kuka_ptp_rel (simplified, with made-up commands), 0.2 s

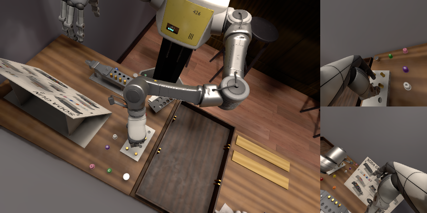R joints 89 81 -42 110 -91 98 -130, 514 -258 374, 0 0 -100, 100 0 0, 104, tips 9 -10 133, 25 112 135, 7 113 135, -11 113 131. L joints 86 27 -82 91 54 -95 112, 716 -4 75, 0 0 -100, -87 -50 0, 11, tips 15 -31 134, 17 -70 135, 7 -47 80, -11 -44 71. Torso joints 655. Base. Camera 882 40 766, -46 1 -89, -34 92 19

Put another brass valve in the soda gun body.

R: PTP_REL {A1 0.03, A2 -0.02, A3 -0.02, A4 -0.07, A5 0.00, A6 0.01, A7 -0.05}
L: PTP_REL {A1 -0.39, A2 -0.20, A3 -0.22, A4 -0.17, A5 -0.39, A6 0.23, A7 0.14}
L: GRIP(11.3)
